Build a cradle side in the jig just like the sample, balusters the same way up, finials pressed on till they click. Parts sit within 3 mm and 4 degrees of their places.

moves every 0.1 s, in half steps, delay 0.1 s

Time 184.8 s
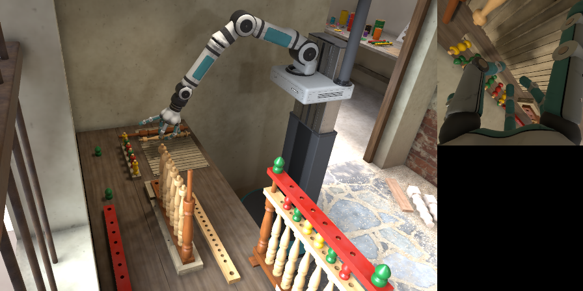C532 R449720632463593492545510411039t500473647i611464631m516522646r484522646l387464629e537585654

R482514591512510466500
R482512582509508469500
R483510572509508473500
R487506554505506480500
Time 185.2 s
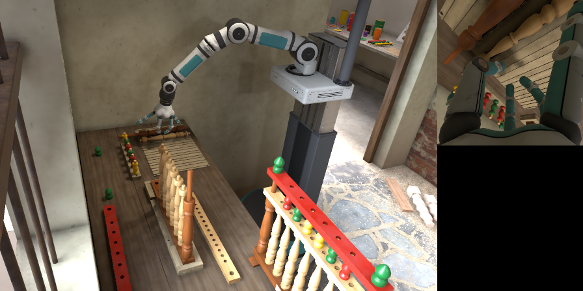C532 R445724651487599502541507409039t500473647i611464631m516522646r484522646l387464629e532597662

R492502534503504488500
R498498517
hold
hold
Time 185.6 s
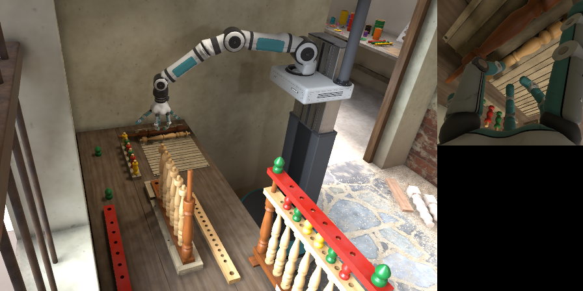C532 R444725660498600505539505408039t500473647i611464631m516522646r484522646l387464629e530606666

R501498498500500500500
hold
hold
hold
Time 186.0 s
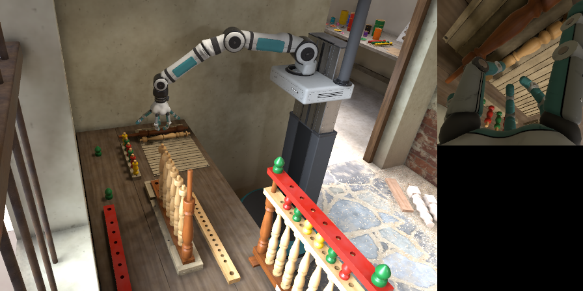C532 R443725660498600505539505408039t500473647i611464631m516522646r484522646l387464629e530606666

hold
hold
hold
R504498500
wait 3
R502506501
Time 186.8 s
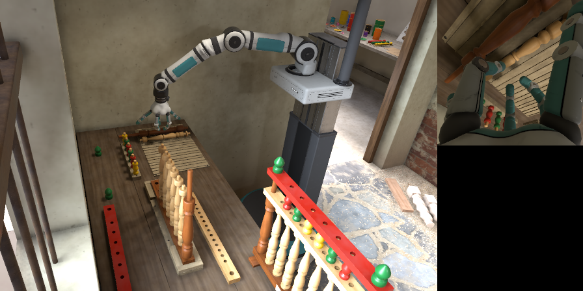C532 R444725659498600505539505408039t500473647i611464631m516522646r484522646l387464629e530606666

R501516503
R501530503
R503540504
R503544504
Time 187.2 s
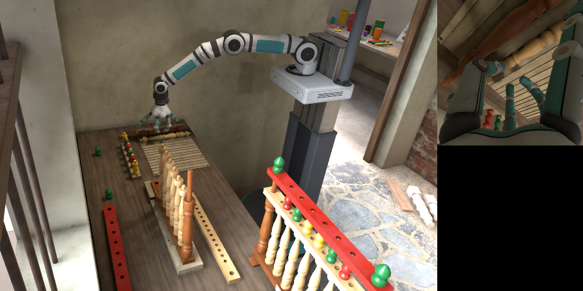C532 R444730660498600505539505408039t500473647i611464631m516522646r484522646l387464629e530609666

R500544504
R501538503
R503532504
R501522503
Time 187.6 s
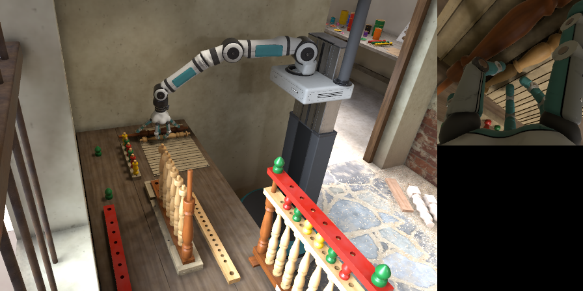C532 R443739660498600505539505408039t500473647i611464631m516522646r484522646l387464629e529619666

R502512501
R502504501
R502498501
hold
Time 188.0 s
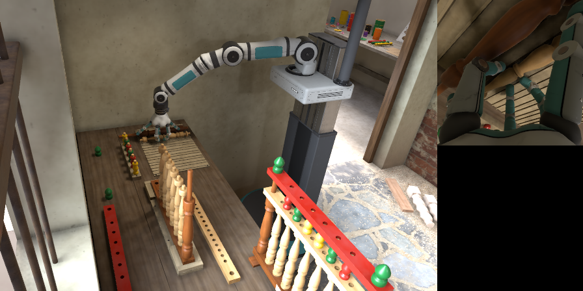C532 R443742661498600505539505408039t500473647i611464631m516522646r484522646l387464629e530623666

Rt500502500m499499500r501499500
Rt500506500m497496500r503497500
Rt500509500m495494500r505494500
Rt500510500m494492500r506492500
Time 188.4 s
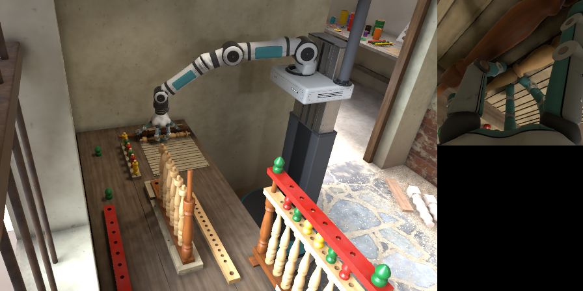C532 R443742661498600505539505408033t500477647i611464631m515520647r485520646l387464629e530623666

Rt500506500m497496500r506492500
Rt500512492i500500499m494491494r505492494l502500502
Rt500525482i497501502m489483487r510484487l504501504
Rt500530477i495502505m487479483r513480483l506502505
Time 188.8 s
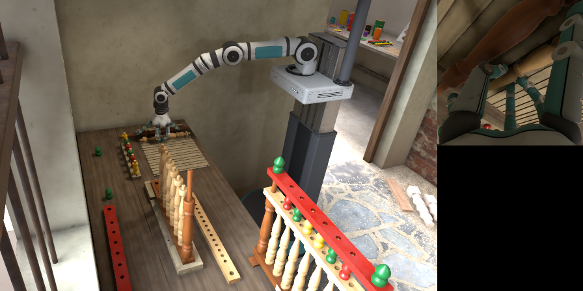C532 R443742661498600505539505408024t500480647i610464632m511517646r489517647l388464630e530623666

Rt500530477i495502504m488478483r513478483l506502505
Rt500530477i496501503m489477484l506502505
Rt500530477i496501503r511477484l506502505
Ri494501504m490477484l506502504
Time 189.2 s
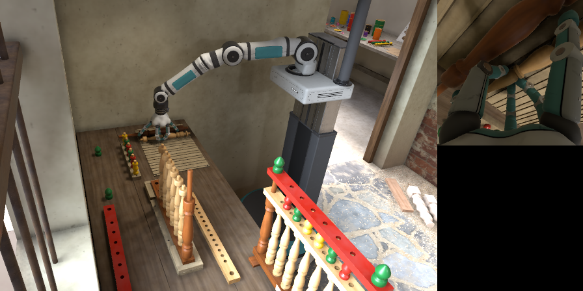C532 R443742661498600505539505408021t500482646i603467638m509516645r491517645l395466636e530623666

Ri496501503l506502504
Rm491476484r510476484l507502504
R503490499l507502504
R503478499i501500500l507502504
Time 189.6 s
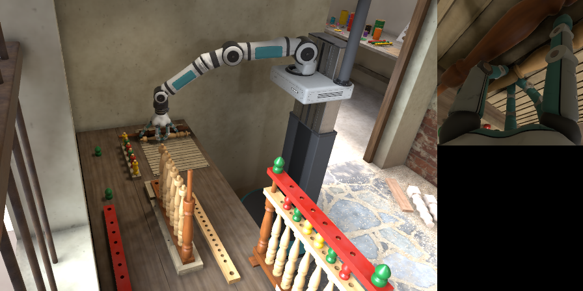C532 R443742661498600505539505408021t500482646i599468641m509516645r491517645l403469641e530623666

R504458497m492476484r509476484l506502503
R506446492499498502500
R509444467499496511500
R516452443497494521500
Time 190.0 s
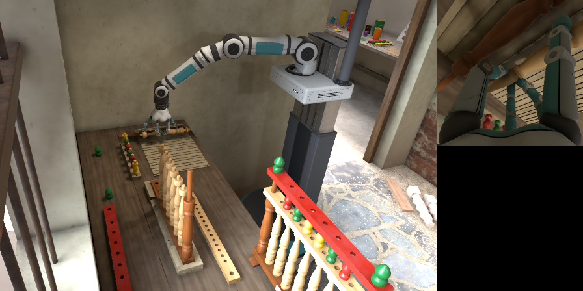C532 R444733659496600504539506408021t500481646i599468641m509516645r491516645l409471644e529614666

R516452426494492530500m493475484r508475484l501500501
R512450417492490534500
R509448413490490535500
R507446412486490533500
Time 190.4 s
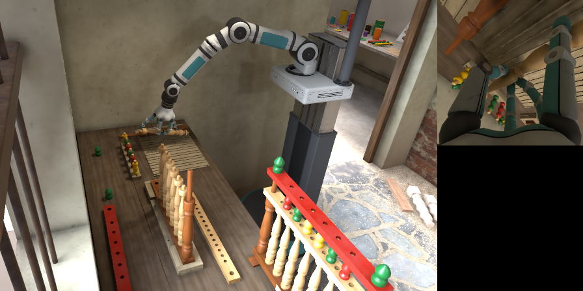C532 R445723642473596499543511410021t500481646i599468641m509516645r491516645l410471645e533593659

R505446411484490532500m494475484r507475484
R506446410484488532500
R510446407482488532500
R511448405481488531500t500531477m494476485r506476485
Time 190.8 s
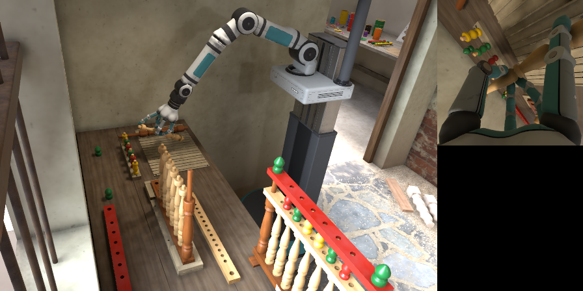C532 R446711622451586486548513413021t500481646i599468641m509515645r491516644l410471645e539581652

R513452404481488531500
R515454401479486530500
R517456401477486529500m495475485r505475485
R519460402476486526500
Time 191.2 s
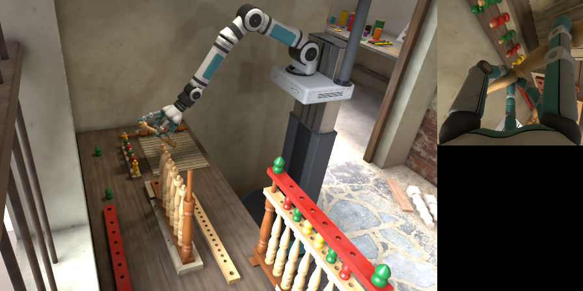C532 R447701600435570469553511416021t500481646i599468641m509515645r490516644l410471645e544576645

R522466404474486525500
R524472405474484525500m496475485
R526478406473484524500m496475486r504475486
R525482408472484522500
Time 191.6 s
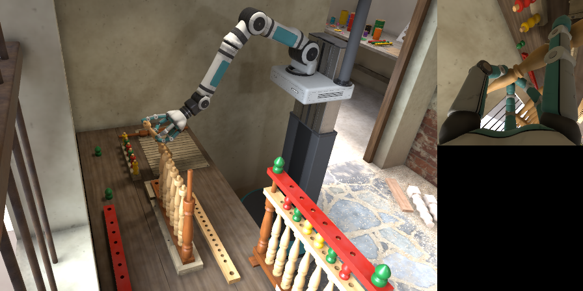C532 R451693578428549451560507420021t500481646i599468641m510515645r490516644l410471645e547578638

R527488413472484522500
R527492417472486522500
R530498421470486521500t500532476m497475486r503475486
R529502427470486521500
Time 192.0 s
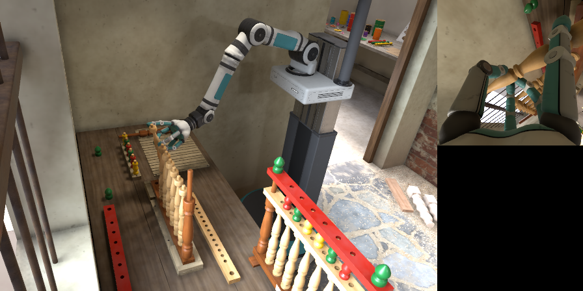C532 R457691558428525435567502426021t500481646i599468641m510515645r490516645l410471645e547587630

R522508437473486518500
R514510449479490516500
R503512466487494509500m498475486r502475486
R494512481
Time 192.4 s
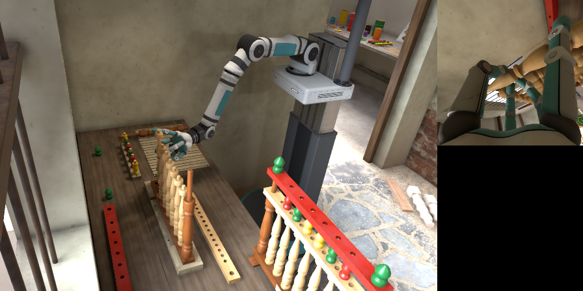C532 R460693544432504426574498432021t500481646i599468641m510515645r490516645l410471645e547602624

R493504492
hold
R501498503m499475487
hold
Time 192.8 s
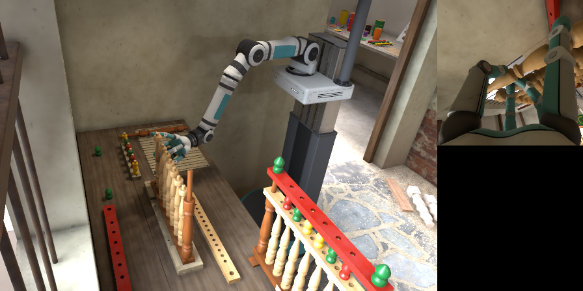C532 R459694542433503426574498433021t500481646i599468641m510515645r490516645l410471645e547607623

Rm500475487r501475487
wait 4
R500496504499500502500
Rt500532475m501475487r500475487
hold
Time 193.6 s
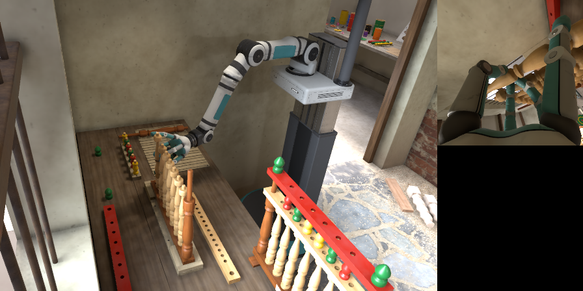C532 R459694542433503426574498433021t500481646i599468641m510515645r490516645l410471645e547607623

hold
R504502502
R504506502m502475487r499475487
R504508502
R503508504
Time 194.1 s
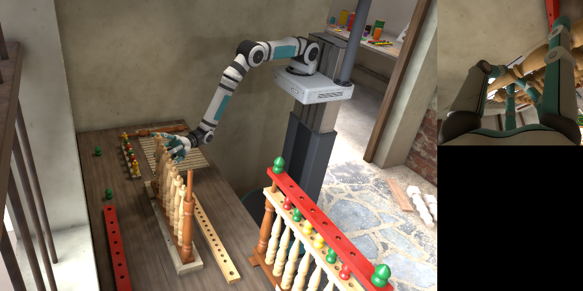C532 R459695542433503426574498433021t500481646i599468641m510515645r490516645l410471645e547608623

R503508504
R501508503r498475487
R501506503
hold
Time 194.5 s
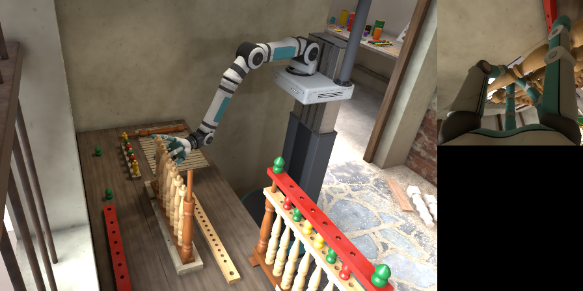C532 R459697542433503426574498433021t500480646i599468641m510515645r490515645l410471645e547611623

Rt500533475m503475488r497475488
hold
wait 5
R501504503t500529479i501500499m508479491r493478491
R502508505t500525484m508482494r493482494
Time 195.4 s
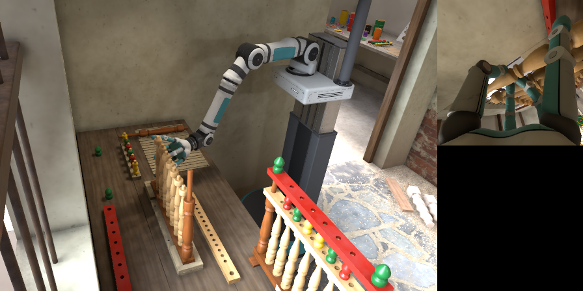C532 R459698542433503426574498433021t500480646i599468641m510515645r489515645l410471645e547611623

R502508505t500522486m507485495r494484495
R501504503t500517491i502499498m500491497r501491497
R501502503t500506497i502499499m500496498r500496498
R503500504t500499500m499500499r501500499
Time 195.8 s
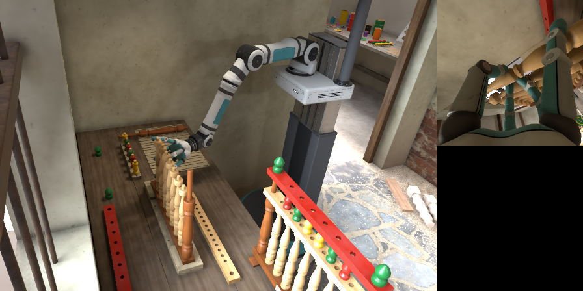C532 R459700542433502426574498433024t500480646i595469643m513515646r487516646l410471645e547613623

hold
Rt500500499m501500499r500500499
Rt500500499
Rt500498499i502499499m503502500r498502499l498500499
R501498503t500493500i507498495m505506501r495506500l491497495
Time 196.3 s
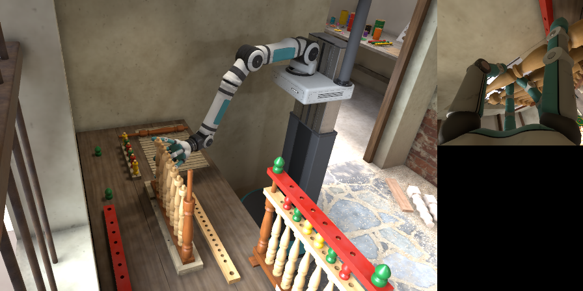C532 R460700542433503426574498433027t500477646i596469642m512517645r487517645l410471645e547613623

Rt500492500m505507501r495507501l487496492
Rt500495500i507498495m503505501r497505501l487496492
Rt500499500i508497494m501503501r499502501l488496491
Rt500500501i507498494r500501501l490497492
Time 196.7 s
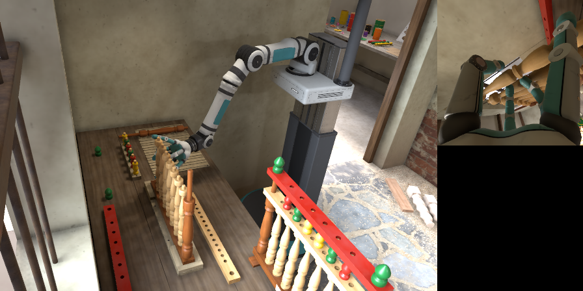C532 R460700542433503426574498433042t500470646i603467638m517523646r482523646l399467639e547613623

Rl492497493
hold
Ri504499497
hold
